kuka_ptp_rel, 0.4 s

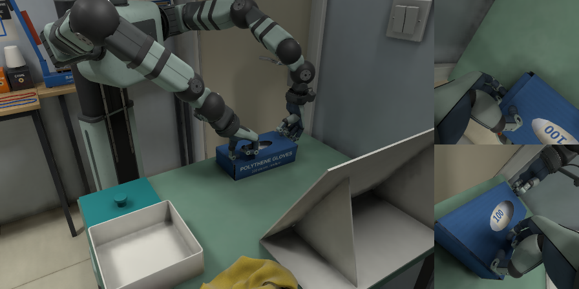R joints 113 23 36 97 6 -5 -71, 526 -62 51, 0 1 -100, 52 86 1, 13, tips 14 21 90, 14 58 91, 6 36 62, -8 34 56. L joints 101 6 43 52 51 -45 26, 572 94 48, -36 -64 -67, -33 -59 74, 14, tips 14 -21 91, 14 -60 92, 5 -36 62, -8 -34 56. Torso joints 713. Base. Camera 894 -732 516, -49 72 -48, 84 54 -4

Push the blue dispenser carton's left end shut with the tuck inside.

R: GRIP(16.3)
R: SET_thumb({thumb_x 0.1, thumb_y -1.2, thumb_z 0.0})
R: SET_index({index_x 0.1, index_y 0.0, index_z 1.1})
L: PTP_REL {A1 0.12, A2 -0.08, A3 0.44, A4 0.54, A5 0.16, A6 0.44, A7 0.41}
L: GRIP(13.0)
L: SET_index({index_x 1.0, index_y 1.2, index_z -1.0})
